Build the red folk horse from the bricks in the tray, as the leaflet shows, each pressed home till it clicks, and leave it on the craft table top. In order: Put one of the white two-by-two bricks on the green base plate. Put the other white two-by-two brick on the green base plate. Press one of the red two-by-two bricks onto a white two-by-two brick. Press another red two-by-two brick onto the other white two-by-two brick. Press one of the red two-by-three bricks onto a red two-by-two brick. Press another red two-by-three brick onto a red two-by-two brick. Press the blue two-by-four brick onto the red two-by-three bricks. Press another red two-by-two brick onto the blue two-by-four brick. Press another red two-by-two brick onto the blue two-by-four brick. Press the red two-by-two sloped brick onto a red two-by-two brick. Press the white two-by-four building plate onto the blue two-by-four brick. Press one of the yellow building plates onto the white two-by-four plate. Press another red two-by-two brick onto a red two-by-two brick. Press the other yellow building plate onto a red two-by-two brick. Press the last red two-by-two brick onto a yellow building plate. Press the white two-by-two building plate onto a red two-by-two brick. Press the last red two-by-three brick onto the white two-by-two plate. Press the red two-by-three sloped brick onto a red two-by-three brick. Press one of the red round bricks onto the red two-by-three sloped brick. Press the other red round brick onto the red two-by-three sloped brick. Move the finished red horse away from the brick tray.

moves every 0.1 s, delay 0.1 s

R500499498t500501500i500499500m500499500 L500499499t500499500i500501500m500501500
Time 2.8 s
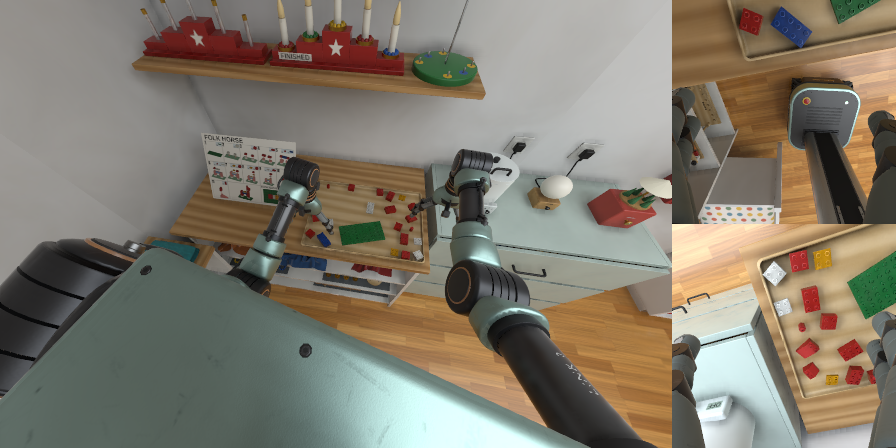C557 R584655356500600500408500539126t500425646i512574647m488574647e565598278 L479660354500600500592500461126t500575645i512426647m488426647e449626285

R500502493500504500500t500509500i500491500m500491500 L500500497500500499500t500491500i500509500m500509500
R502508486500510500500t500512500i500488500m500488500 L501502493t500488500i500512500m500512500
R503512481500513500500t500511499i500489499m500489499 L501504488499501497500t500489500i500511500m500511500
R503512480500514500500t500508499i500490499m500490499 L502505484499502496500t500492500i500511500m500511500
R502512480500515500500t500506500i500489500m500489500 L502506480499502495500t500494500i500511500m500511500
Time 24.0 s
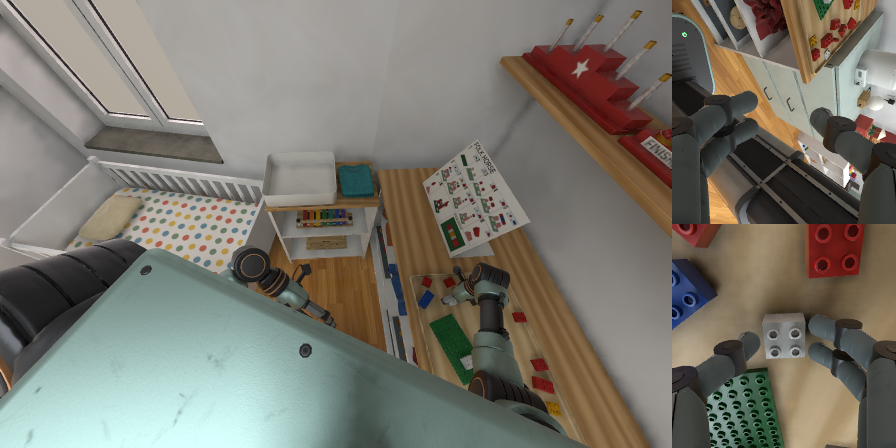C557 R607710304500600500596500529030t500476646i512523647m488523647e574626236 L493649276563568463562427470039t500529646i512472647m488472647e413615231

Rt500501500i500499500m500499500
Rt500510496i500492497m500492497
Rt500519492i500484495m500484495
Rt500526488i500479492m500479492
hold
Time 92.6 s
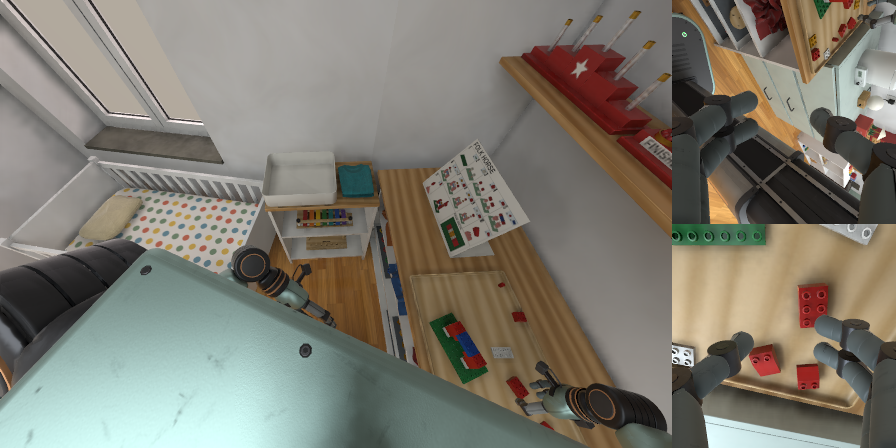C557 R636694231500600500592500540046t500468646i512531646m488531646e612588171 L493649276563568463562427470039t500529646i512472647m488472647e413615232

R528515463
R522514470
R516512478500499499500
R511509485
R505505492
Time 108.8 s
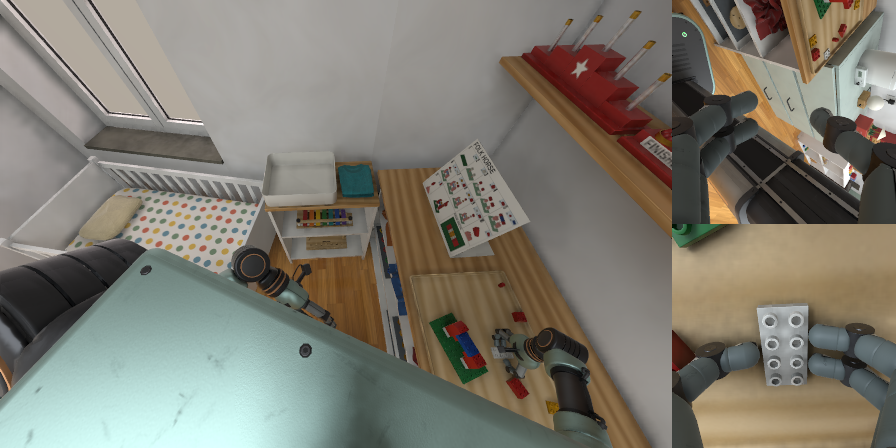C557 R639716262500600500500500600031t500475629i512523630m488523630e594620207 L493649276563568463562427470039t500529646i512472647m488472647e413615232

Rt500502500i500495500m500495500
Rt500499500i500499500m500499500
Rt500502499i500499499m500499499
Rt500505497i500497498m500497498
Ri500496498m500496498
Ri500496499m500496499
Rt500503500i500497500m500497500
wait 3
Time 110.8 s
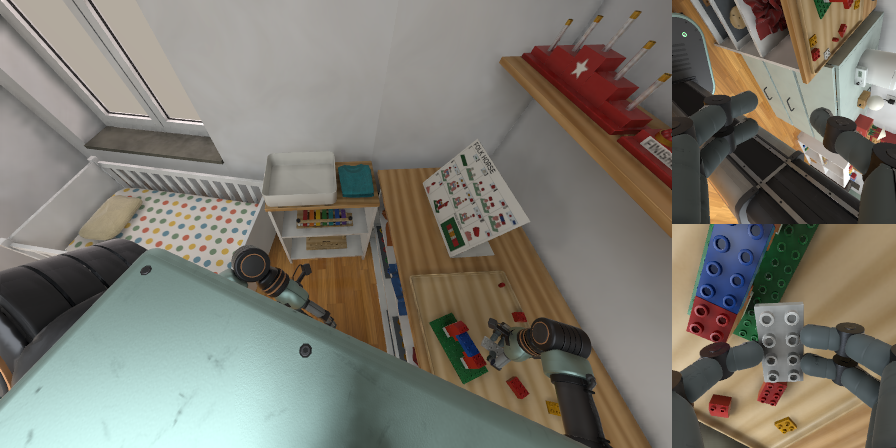C557 R615689265500600500572500569025t500477630i512519631m488519631e589620191 L493649276563568463562427470039t500529646i512472647m488472647e413615232

R472491503500527500500
R477498503500522500500
R483503502500517500500
R488506501500513500500
R494507501
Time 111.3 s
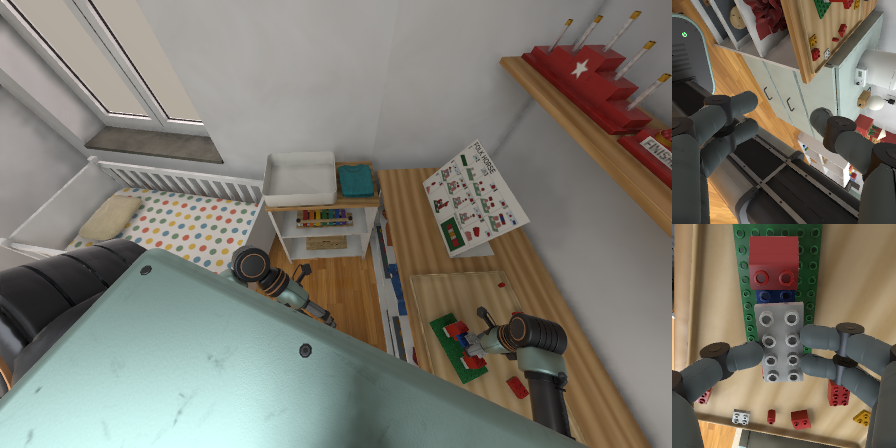C557 R604689267501600500593500536025t500477630i512519631m488519631e579623192 L493649276563568463562427470039t500529646i512472647m488472647e413615232

R498508500
R500505500500500500500
hold
hold
hold
R499501501
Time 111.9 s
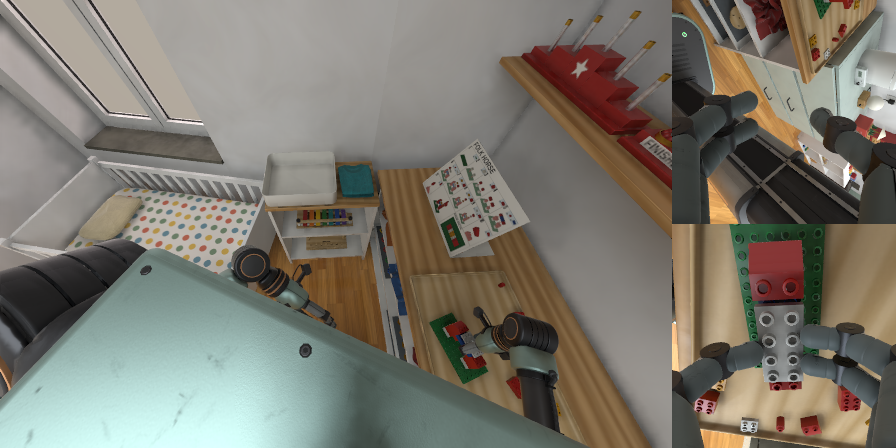C557 R604691267500600500594500535025t500477630i512519631m488519631e577624193 L493649276563568463562427470039t500529646i512472647m488472647e413615232

R499503503500500501500
R499504502
R499503500
R500503500
R500502500
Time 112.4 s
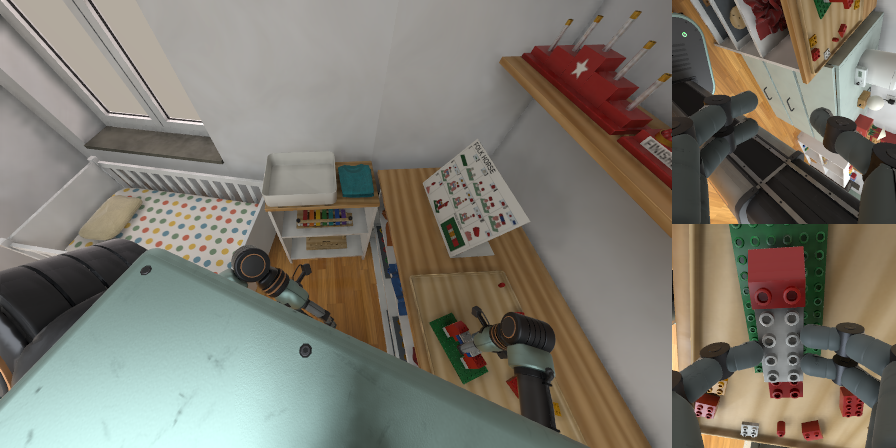C557 R603693268499600499594501535025t500477630i512519631m488519631e576625194 L493649276563568463562427470039t500529646i512472647m488472647e413615232

R500501500
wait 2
R500503500
R500505500
R499506500
R499508499
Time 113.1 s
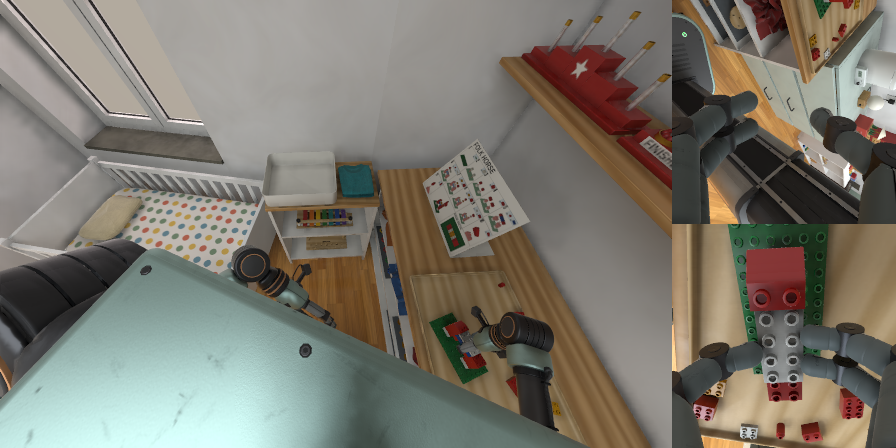C557 R604694268500600500594500535025t500477629i512519630m488519630e576625195 L493649276563568463562427470039t500529646i512472647m488472647e413615232

R500510499
R500511499
hold
hold
R500504499t500504499i500497500m500497500
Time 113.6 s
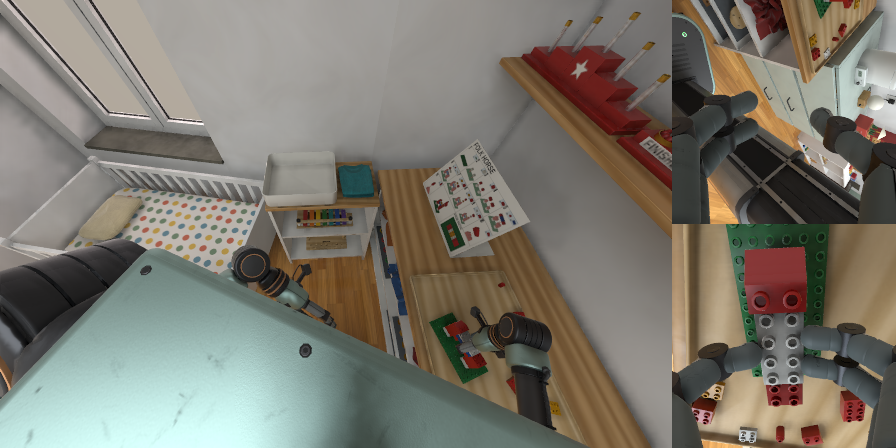C557 R604695268500600500594500535026t500476629i512519629m488519629e577625195 L493649276563568463561427470039t500529646i512472647m488472647e414615232

R499501499t500500501i500499500m500499500
R499500499t500498500i500501500m500501500
Rt500497500i500503500m500503500
Rt500495500i500505500m500505500
R500498499t500495500i500508500m500507500
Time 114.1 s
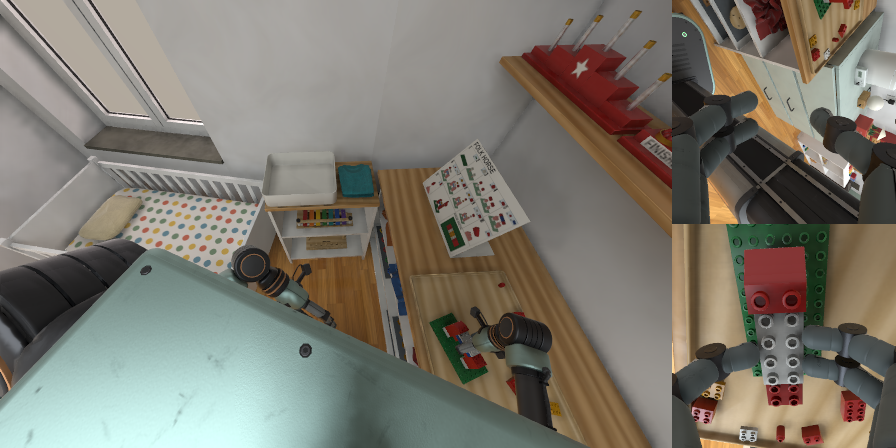C557 R603695268499600500594501535031t500473629i512521630m488521630e576625194 L493649276563568463562427470039t500529646i512472647m488472647e413615232

R504490497500504500500i500506501m500506501
R510483493500510500500i500504501m500505501
R517484488500517500500i500502501
R522490484500522500500
R527499480500528500500i500501500
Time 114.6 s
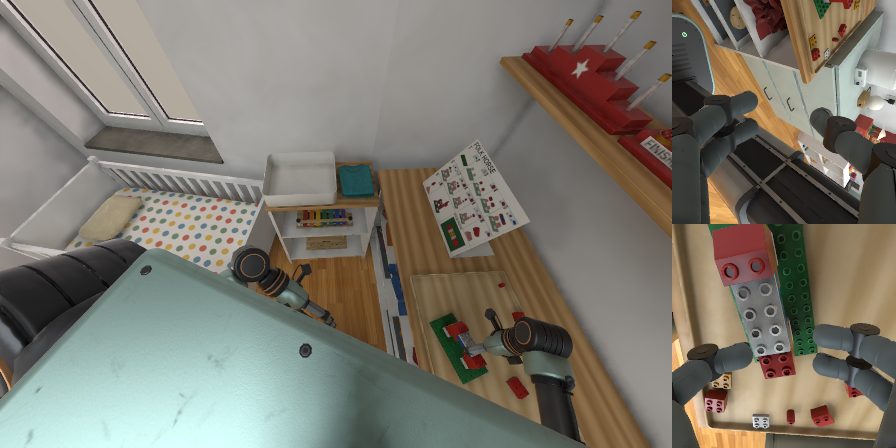C557 R610689263499600500599501512041t500470629i512528631m488528630e586620188 L493649276563568463562427470039t500529646i512472647m488472647e413615232

R531505478500532500500
R533508476500534500500
R533510477500534499500
R533512476500535499500
R533512476501535500500
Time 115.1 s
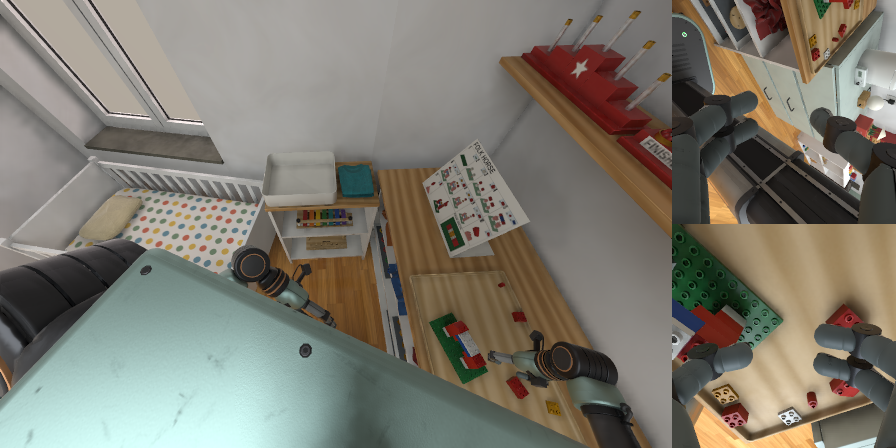C557 R628694251500600500587500450041t500470629i512528630m488528630e600608181 L493649276563568463562427470039t500529646i512472647m488472647e413615232

R533512476500535500500
R533513476500535500500
R534513476500535499500
R533512477500534499500
R533512477500535500500
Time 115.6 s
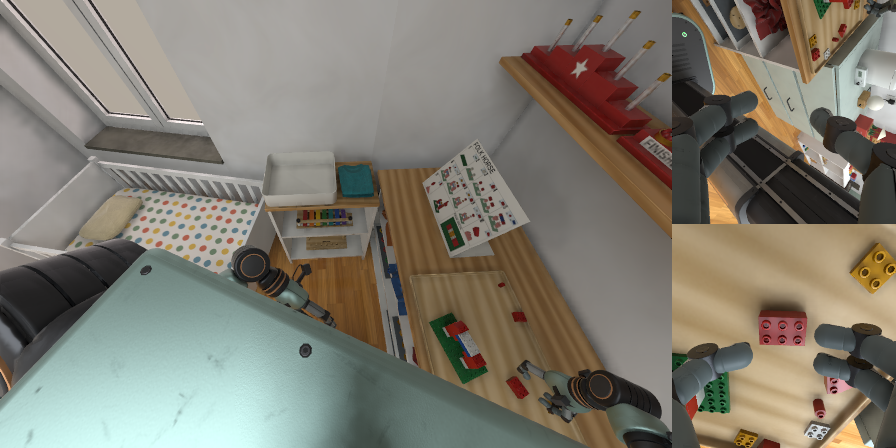C557 R647701238500600500538500407041t500470629i512528630m488528630e607602181 L493649276563568463562427470039t500529646i512472647m488472647e413615232

R533512476499534500500
R529511479499530499500
R522509484500524499500
R516506488500518499500
R511503491500512499500
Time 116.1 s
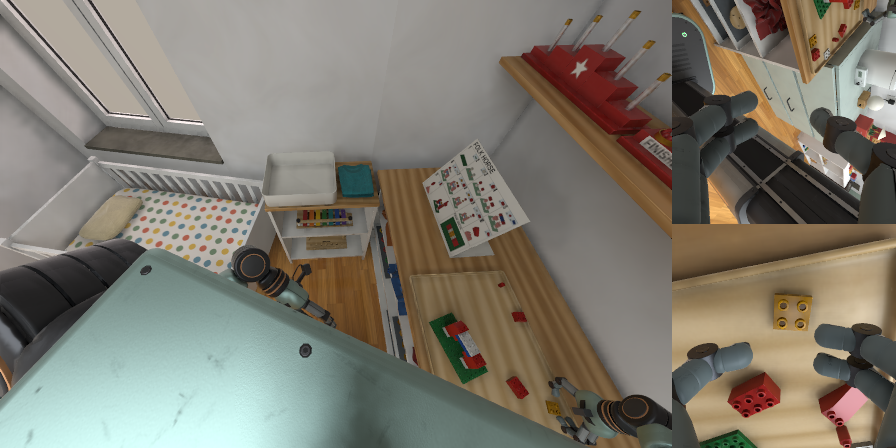C557 R661707227500600500487500401041t500470629i512528630m488528630e609603187 L493649276563568463562427470039t500529646i512472647m488472647e412615232

R505501496500507500500
hold
R499499500
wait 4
R499498500
hold
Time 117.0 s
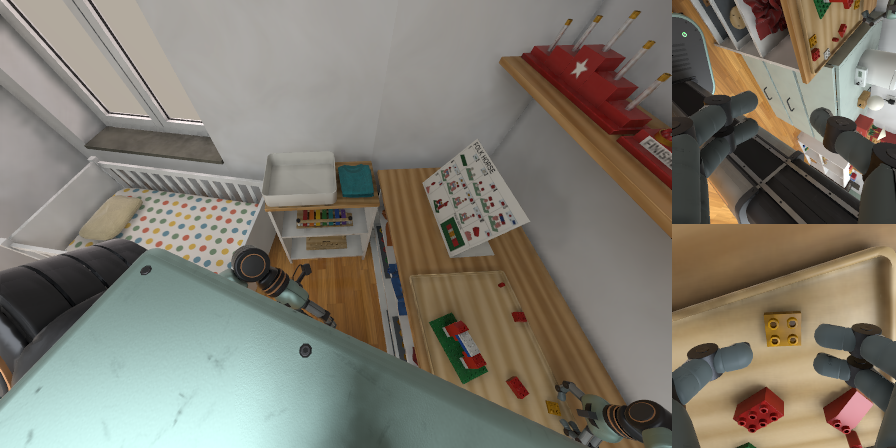C557 R663707226500600500481500402041t500470629i512528630m488528630e610604188 L493649276563568463562427470039t500529646i512472647m488472647e413615232

hold
hold
R498504500
R498509501
R498513501
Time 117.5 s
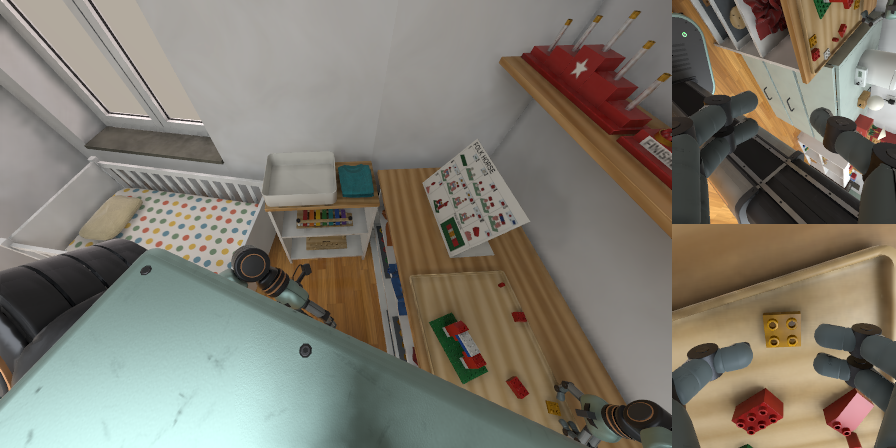C557 R663709226500600500481500402041t500470629i512528630m488528630e609605190 L493649276563568463562427470039t500529646i512472647m488472647e413615232

R498515500
R499513500
R499510500
R499505500
hold
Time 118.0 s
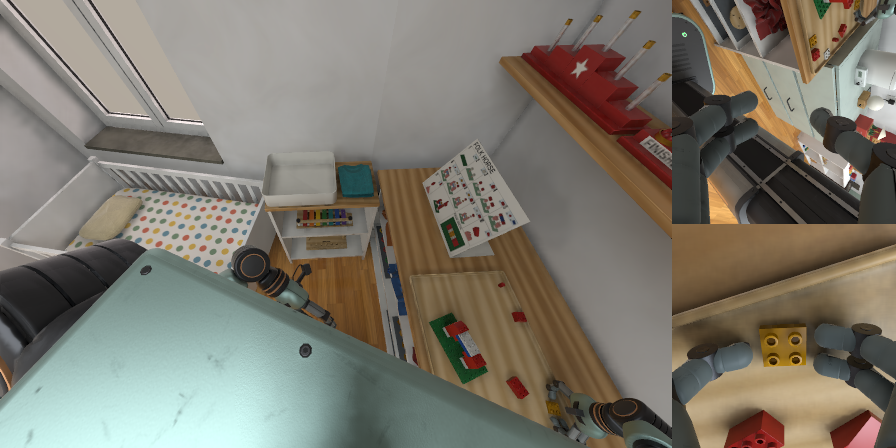C557 R662716226499600500481500402041t500470629i512528630m488528630e607609195 L493649276563568463562427470039t500529646i512472647m488472647e413615232

hold
Rt500506500i500495500m500495500
hold
Ri500495500m500495500
Ri500495500m500495500
Rt500502500i500495500m500495500
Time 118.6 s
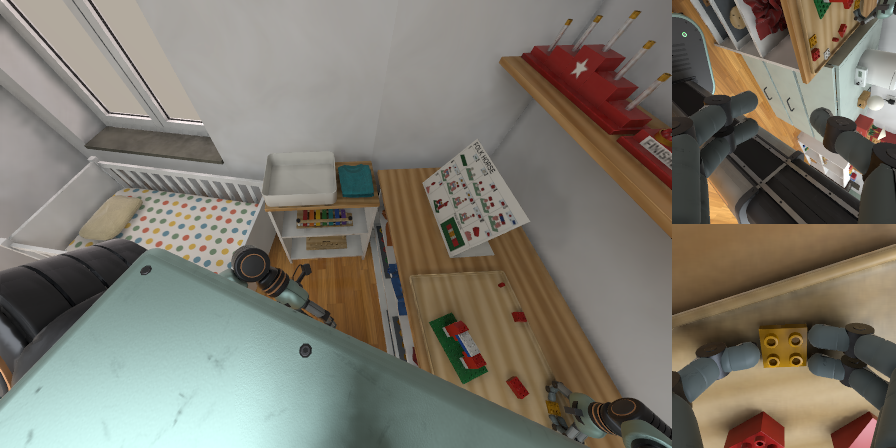C557 R662716226500600500481500402031t500475629i512523630m488523630e607609195 L493649276563568463562427470039t500529646i512472647m488472647e413615232

Ri500495500m500495500
Rt500499500i500499500m500499500
Rt500501499i500499499m500499499
Rt500502499
Rt500504499i500497499m500497499
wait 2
R495488503500495499500
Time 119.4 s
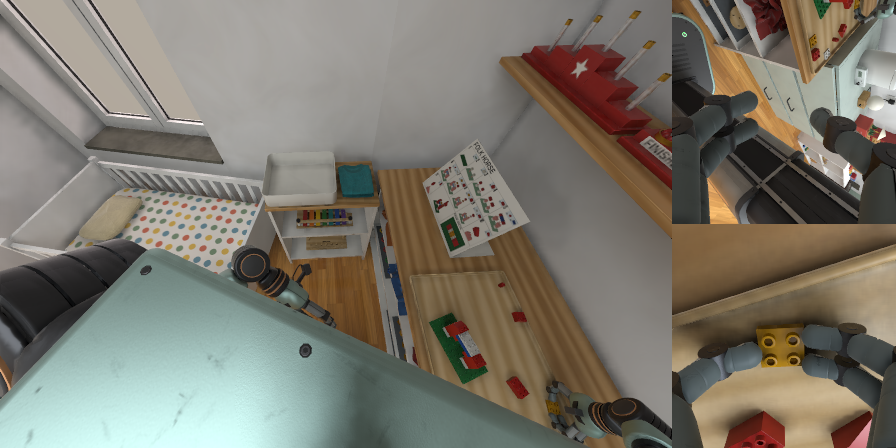C557 R662716226500600500481500402026t500476629i512520630m488520630e607609195 L493649276563568463562427470039t500529646i512472647m488472647e413615232

R489477507500490499500
R483475510500484500500t500504499i500497499m500497499
R477478514500478501500
R472482519500472501500t500505498i500496499m500496499
R468485522500468500500t500506498i500495499m500495499
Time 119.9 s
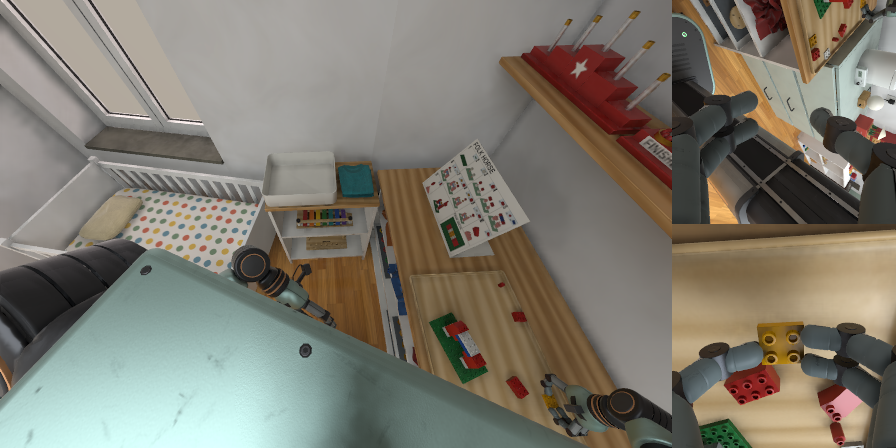C557 R652704234500600500516500401025t500477629i512519630m488519630e607603184 L493649276563568463562427470039t500529646i512472647m488472647e413615232

R466486523500466500500
R466487523500466500500t500507497i500494498m500494498
R466486524500466500500
R465486523500466500500
R466487522500466501500
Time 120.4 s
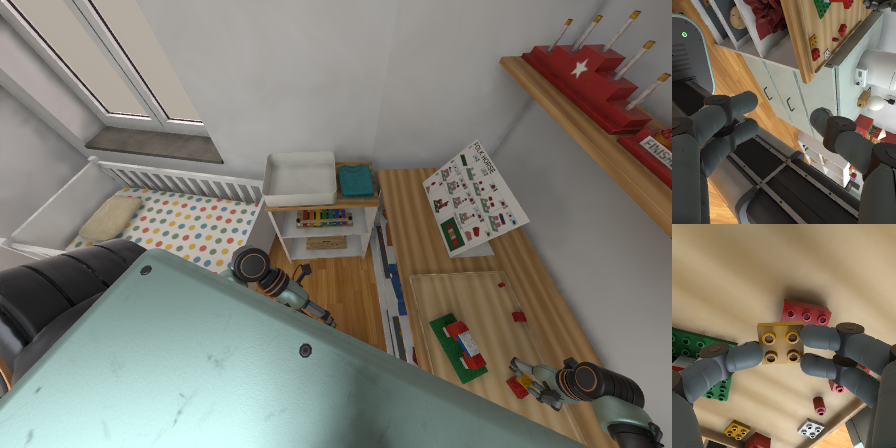C557 R634697246501600500573499432025t500477630i512519631m488519631e602606181 L493649276563568463562427470039t500529646i512472647m488472647e413615232

R467487523500466501500
R466486524500466500500
R466486523500465500500
R466486523500465500500
R467488523500467500500
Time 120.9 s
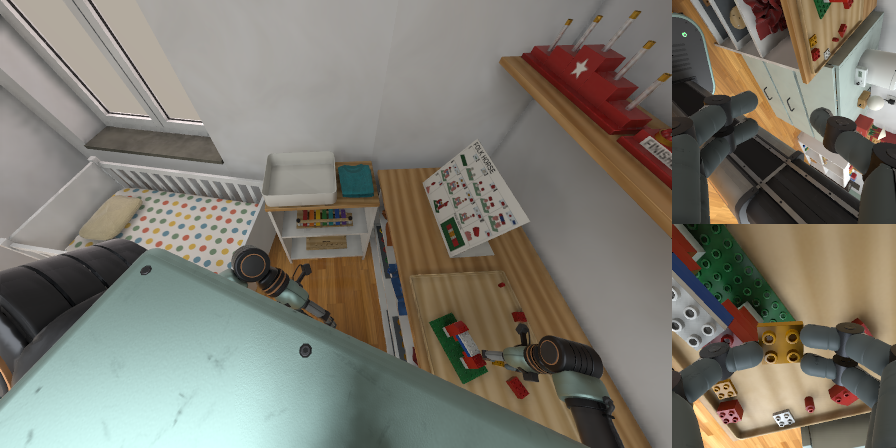C557 R616690259501600500600499491025t500477630i512519631m488519631e591615185 L493649276563568463562427470039t500529646i512472647m488472647e413615232

R471491520500471501500
R476495516500476501500
R482499512500481500500t500508496i500493497m500493497
R487501509500487500500
R493503504500493500500
